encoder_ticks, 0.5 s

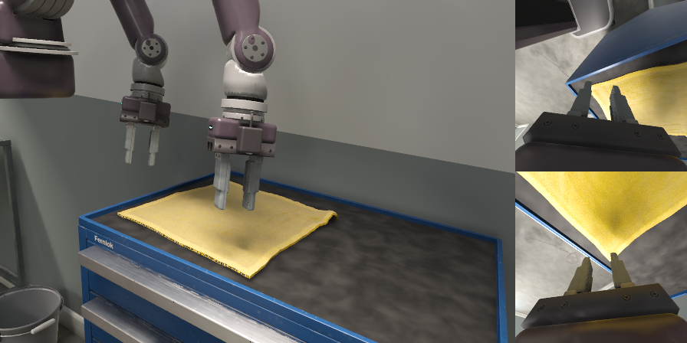R joints 60 29 43 86 -26 23 80, 210 -533 101, -15 -9 -98, 89 -45 -9, 35. L joints -61 49 21 81 30 32 -82, 230 -231 95, -22 -14 -97, 88 -46 -13, 35. Torso joints 942. Camera -176 -911 307, 72 63 -28, 67 -74 8
2735,2373,2542,3029,1753,2315,2962,35,1359,2607,2286,2968,2387,2407,1116,35,942

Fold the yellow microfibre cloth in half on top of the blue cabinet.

2751,2410,2565,2954,1752,2350,3185,35,1323,2666,2276,2881,2374,2469,931,35,942
